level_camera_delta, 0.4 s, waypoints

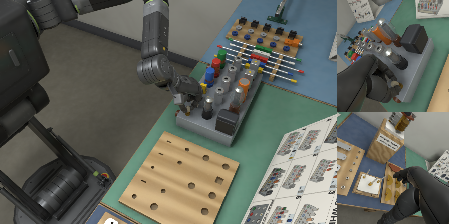R -328 560 100, 0 100 0, 72 0 -70, 96, tips 15 -12 123, 21 106 124, 4 106 125, -13 107 122, -28 104 102. L 60 735 628, 0 100 1, -89 0 -46, 2, tips 16 -34 124, 16 -58 125, 6 -44 72, -10 -42 64, -22 -41 57. Base. Camera 807, 0 77 64, 100 1 0

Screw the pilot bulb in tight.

R500500500500500500500 L500500500500500500508t500505500i499495500m501500499r500500500l500500499 B500500500
